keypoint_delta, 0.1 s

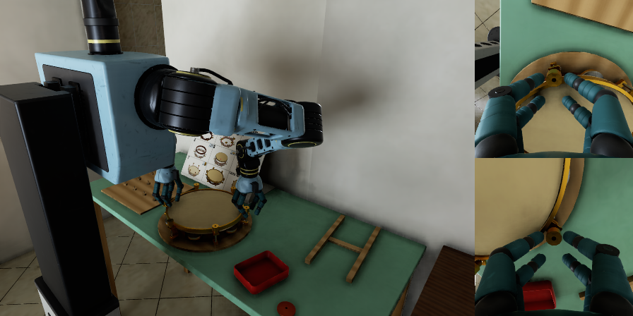R 38 571 920, 0 100 0, 91 0 42, 24, tips 18 -20 131, 19 20 131, -19 20 131, -19 -20 131. L -245 570 990, 0 100 0, 46 0 89, 25, tips 19 21 131, 19 -20 131, -19 -20 131, -19 20 131. Base. Camera 651, 0 38 92, 100 0 0

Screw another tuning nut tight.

R510500509519499474480499526t500501500i500500500m500500499r500500499 L502501511472499501529499501i500500500m500501500r500499500 B500500500
